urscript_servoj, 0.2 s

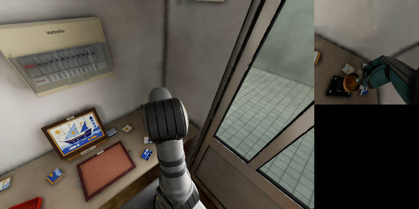R joints -4 14 -34 113 26 20 -23, 484 -193 154, 0 0 -100, 91 -42 0, 12, tips 13 27 105, 21 51 105, 5 51 106. Torso joints 540. Base. Camera 8 110 699, 61 -43 -67, -58 -82 0
servoj([-0.0783, 0.2379, -0.5912, 1.9758, 0.4486, 0.3445, -0.3955])
rq_move(217)
set_thumb([0.013, 0.027, 0.105])
set_index([0.021, 0.051, 0.105])
set_middle([0.005, 0.051, 0.106])
set_torso([0.540])
set_base([0.000, 0.000, 0.0000])

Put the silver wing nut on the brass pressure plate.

servoj([-0.0764, 0.2397, -0.5882, 1.9798, 0.4521, 0.3382, -0.3993])
rq_move(255)
set_thumb([0.013, 0.036, 0.103])
set_index([0.020, 0.047, 0.104])
set_middle([0.005, 0.046, 0.103])
